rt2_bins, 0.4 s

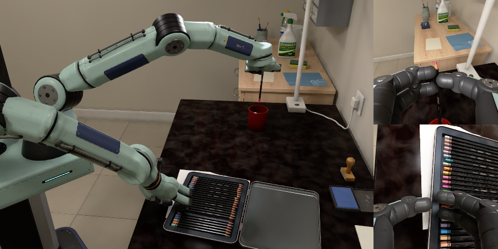R 427 404 20, -15 51 -85, 79 58 21, 7, tips 0 -17 159, 15 9 159, -15 15 161. L 187 1041 246, -52 69 -50, 80 60 -1, 0, tips 0 12 159, 15 -8 160, -15 -8 160. Camera 1155 -83 785, -70 52 -48, 60 80 -2

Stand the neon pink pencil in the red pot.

0 128 128 128 128 128 128 249 128 128 128 128 128 128 128 128 128 129 125 108 128 128 128 255 128 128 128 128 128 128 128 128 128
